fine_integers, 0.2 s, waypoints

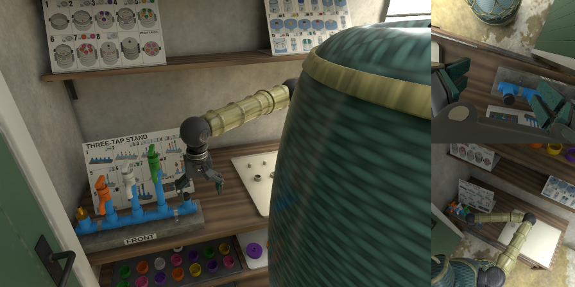R 516 -12 196, 1 -1 -100, 47 88 0, 112. Base. Camera 11 340 722, 67 -57 -48, -66 -75 -4
51556,-1176,19566,7557,30416,-62,11200,0,0,0

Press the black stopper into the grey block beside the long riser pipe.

done
